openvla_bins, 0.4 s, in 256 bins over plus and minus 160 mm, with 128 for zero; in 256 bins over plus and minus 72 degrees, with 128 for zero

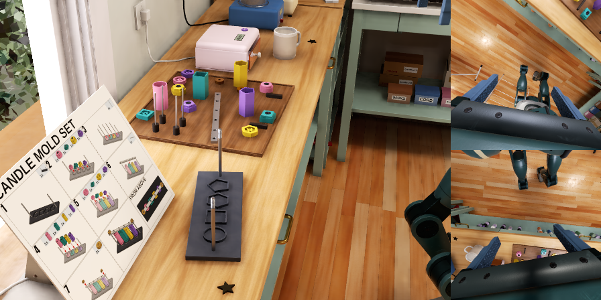R 482 -442 1544, 0 86 51, 8 51 -85, 110. L 445 -300 1243, 0 86 52, -8 -51 85, 110. Base. Camera 786, 0 -86 -51

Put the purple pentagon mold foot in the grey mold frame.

128 128 128 128 128 128 255 128 128 128 128 128 128 255 146 137 129
